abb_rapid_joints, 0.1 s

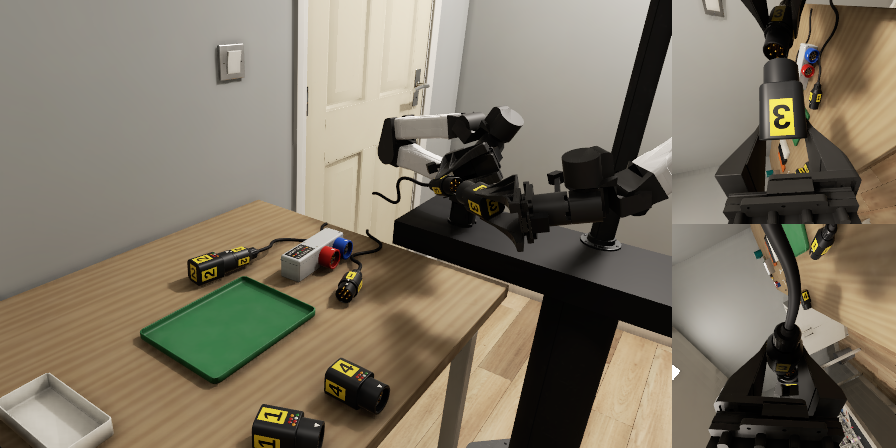R joints 75 -86 162 44 157 -32, 237 -284 1005, 98 7 -19, -20 48 -86, 40. L joints 49 17 116 -24 66 92, 319 -163 1022, 26 -92 -30, -25 23 -94, 50. Camera 1228 149 1385, -74 -53 -41, -59 80 4
T_ROB_R: MoveAbsJ [74.6,-85.9,161.8,44.2,157.5,-32.5], vmax, fine, tool0;
T_ROB_R: g_MoveTo 40.2;
T_ROB_L: MoveAbsJ [48.7,17.4,115.5,-24.0,65.6,92.1], vmax, fine, tool0;
T_ROB_L: g_MoveTo 49.6;

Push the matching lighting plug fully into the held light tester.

T_ROB_R: MoveAbsJ [73.5,-84.1,162.8,40.9,156.9,-35.7], vmax, fine, tool0;
T_ROB_R: g_MoveTo 30.2;
T_ROB_L: g_MoveTo 39.5;
